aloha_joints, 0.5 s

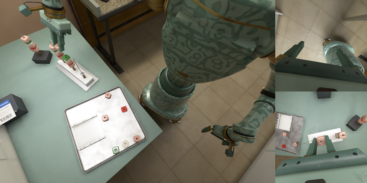R joints 85 101 -68 115 109 -82 -135, 441 -512 975, 43 -4 -90, -9 -100 0, 27. L joints -9 34 -4 124 71 -120 62, 305 322 674, 0 0 -100, 0 -100 0, 110. Torso joints 248. Base. Camera 606 -28 1413, -37 -19 -91, -54 84 5
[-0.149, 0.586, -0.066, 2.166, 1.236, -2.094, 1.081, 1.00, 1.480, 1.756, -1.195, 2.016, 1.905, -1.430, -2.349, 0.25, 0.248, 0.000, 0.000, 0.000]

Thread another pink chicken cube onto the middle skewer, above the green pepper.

[-0.143, 0.585, -0.071, 2.166, 1.238, -2.101, 1.087, 1.00, 1.416, 1.751, -1.296, 1.996, 1.771, -1.240, -2.408, 0.18, 0.248, 0.000, 0.000, 0.000]
